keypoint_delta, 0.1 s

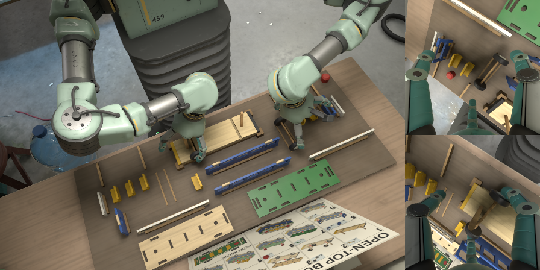R -136 826 384, -32 94 -13, 87 34 36, 117, tips 0 -64 150, 61 30 148, -61 31 148. L 215 808 439, 32 94 13, -11 17 -98, 142, tips 0 82 147, 71 -41 147, -71 -41 147. Base. Camera 914, -8 89 44, 100 9 0

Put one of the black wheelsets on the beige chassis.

R503518502513505504488495493t500500500i487497502m514497502 L500500500500500500500500500 B500500500
